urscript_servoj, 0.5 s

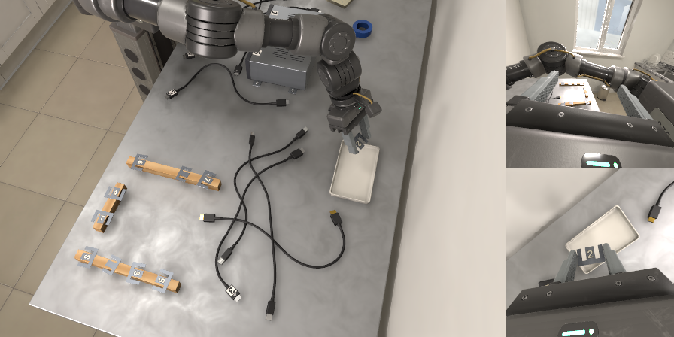R joints 101 8 -119 61 -59 0 -25, 739 -161 92, 42 -7 -91, -15 -99 0, 47. L joints 86 20 -44 140 -48 -13 -62, 315 -79 455, -2 -100 -7, -100 2 -6, 110. Torso joints 750. Base. Camera 866 -756 940, -31 40 -86, 84 54 -6
servoj([1.7575, 0.1394, -2.0776, 1.0678, -1.0381, -0.0061, -0.4327]) # right
rq_move(146) # right
servoj([1.5017, 0.3491, -0.7622, 2.4438, -0.8377, -0.2293, -1.0741]) # left
rq_move(0) # left
set_torso([0.750])
set_base([0.000, 0.000, 0.0000])

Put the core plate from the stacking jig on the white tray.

servoj([1.6952, 0.1268, -2.1039, 0.9596, -1.0003, 0.0354, -0.4963]) # right
rq_move(160) # right
servoj([1.5004, 0.3491, -0.7621, 2.4427, -0.8370, -0.2280, -1.0760]) # left
set_base([0.000, 0.000, -0.0001])
